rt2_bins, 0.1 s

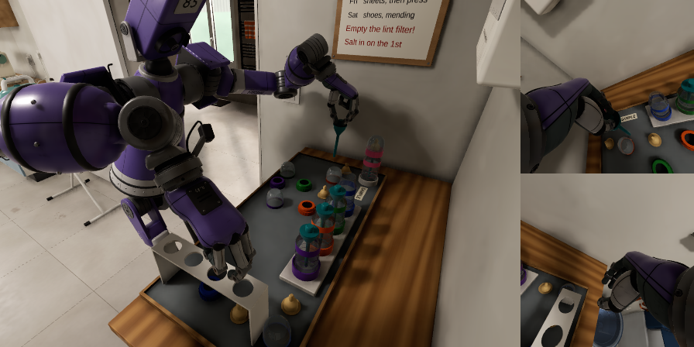R 529 -317 1144, 0 0 -100, 99 -17 0, 28, tips 15 26 124, 24 68 125, 6 68 125, -10 40 66. L 495 292 1157, 0 0 -100, -97 -26 0, 10, tips 15 -35 124, 24 -59 125, 5 -61 125, -10 -43 56. Base. Camera 733 -527 1477, -47 71 -53, 84 54 -2

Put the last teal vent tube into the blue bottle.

0 128 128 128 128 128 128 183 128 128 128 128 128 128 128 128 128 128 128 128 140 112 134 128 128 128 255 128 130 129 128 126 128 128 127 128 128 128 128 128 128 128
